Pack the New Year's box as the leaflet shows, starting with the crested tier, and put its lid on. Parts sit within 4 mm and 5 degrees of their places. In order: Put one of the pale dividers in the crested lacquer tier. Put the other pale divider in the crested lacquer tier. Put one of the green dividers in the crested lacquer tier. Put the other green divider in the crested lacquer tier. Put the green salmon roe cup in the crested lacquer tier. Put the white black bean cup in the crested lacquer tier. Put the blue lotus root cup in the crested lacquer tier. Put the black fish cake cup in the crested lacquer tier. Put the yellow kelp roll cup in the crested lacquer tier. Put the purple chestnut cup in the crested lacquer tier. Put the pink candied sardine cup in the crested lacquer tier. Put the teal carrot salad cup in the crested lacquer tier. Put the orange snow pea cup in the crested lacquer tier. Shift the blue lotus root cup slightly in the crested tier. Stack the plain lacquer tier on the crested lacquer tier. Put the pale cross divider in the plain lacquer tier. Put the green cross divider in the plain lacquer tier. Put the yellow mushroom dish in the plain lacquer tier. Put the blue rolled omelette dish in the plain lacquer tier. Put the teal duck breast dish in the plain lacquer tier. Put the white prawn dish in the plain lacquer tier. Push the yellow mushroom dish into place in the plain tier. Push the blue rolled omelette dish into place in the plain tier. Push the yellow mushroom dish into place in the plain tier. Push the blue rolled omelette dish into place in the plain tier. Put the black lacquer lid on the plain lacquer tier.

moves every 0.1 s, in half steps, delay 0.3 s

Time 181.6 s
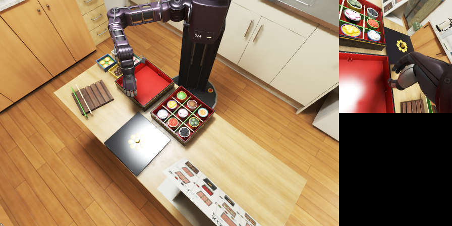C563 R458692379499599517504517402020t513524603i517556604m503558604r490561602l477563592e436649458

R482496504508540498500e501488494
R482498504508538498500
R484504503506534499500
R486514503506530499500
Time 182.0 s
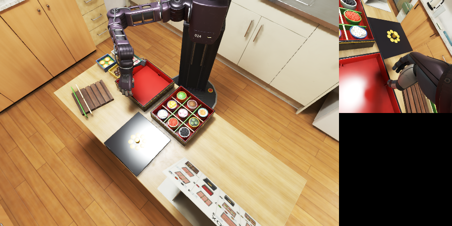C563 R454691380506597522476523406029t512518604i517561605m503561605r490561602l477563592e437648457

R491526504504522499500
R495534503504516499500
R500524502e498486498
R502508500
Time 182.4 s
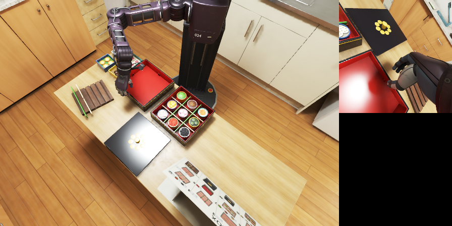C563 R451694380512596524457527414030t512518604i517561605m503561605r490561602l477563592e437648455

hold
hold
hold
hold
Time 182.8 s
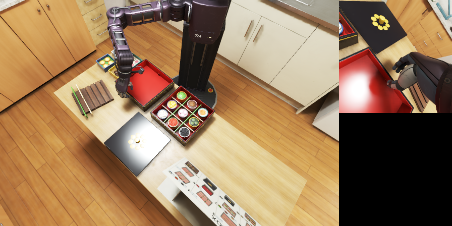C563 R451697380513596525454528416030t512518604i517561605m503561605r490561602l477563592e437646455

hold
Rt500497501i500504501m500497499r500499500
Rt500488502i498513502m500486490r500489494l501495499
Rt500479501i496522500m501477473r501475479l504481491
Rt501476498i496523497m502481465r502474462l506470474
Rm501491470r501486465l504478465
Rr500497476l501490469
